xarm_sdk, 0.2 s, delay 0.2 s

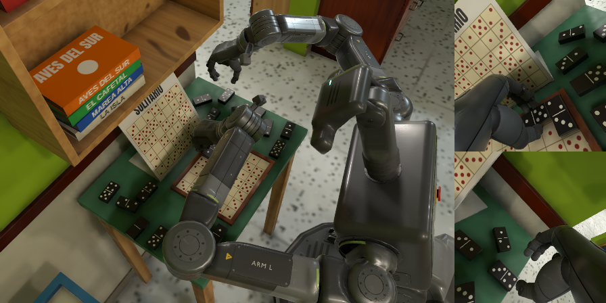R 582 -291 70, 0 0 -100, 100 0 0, 39, tips 15 20 124, 24 74 125, 7 74 125, -10 40 66, -21 39 60. L 542 -68 27, 4 -1 -100, -98 20 -4, 23, tips 15 -27 124, 24 -65 126, 6 -66 125, -10 -43 56, -22 -42 51. Base. Camera 301 473 877, 19 -53 -83, -94 -34 0
right.set_servo_cartesian([582.2, -291.4, 69.9, -179.9, -0.1, 89.9])
right.set_gripper_position(346)
right.move_thumb(15.0, 19.8, 124.2)
right.move_index(23.7, 73.5, 125.5)
right.move_middle(6.5, 74.1, 125.2)
right.move_ring(-9.7, 40.2, 66.4)
right.move_little(-21.4, 39.4, 59.8)
left.set_servo_cartesian([541.7, -68.2, 27.0, -177.6, -0.2, -101.8])
left.set_gripper_position(208)
left.move_thumb(14.8, -26.6, 124.5)
left.move_index(23.7, -64.7, 125.6)
left.move_middle(5.8, -65.6, 125.4)
left.move_ring(-10.3, -43.1, 55.7)
left.move_little(-21.8, -41.8, 50.7)
base.move(0.0, 0.0, 0.0)

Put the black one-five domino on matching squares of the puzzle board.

right.set_servo_cartesian([582.2, -291.6, 69.8, -179.9, -0.1, 89.9])
right.set_gripper_position(347)
right.move_thumb(15.1, 19.5, 124.3)
right.move_index(23.6, 73.4, 125.4)
right.move_ring(-9.8, 40.3, 66.6)
right.move_little(-21.5, 39.6, 59.9)
left.set_servo_cartesian([543.2, -69.2, 34.9, -177.6, -0.2, -101.8])
left.set_gripper_position(258)
left.move_thumb(14.6, -23.5, 124.7)
left.move_index(23.8, -68.1, 125.7)
left.move_middle(5.8, -68.9, 125.5)
left.move_ring(-10.1, -42.6, 55.7)
left.move_little(-21.4, -41.7, 50.7)
base.move(0.1, 0.1, 0.0)
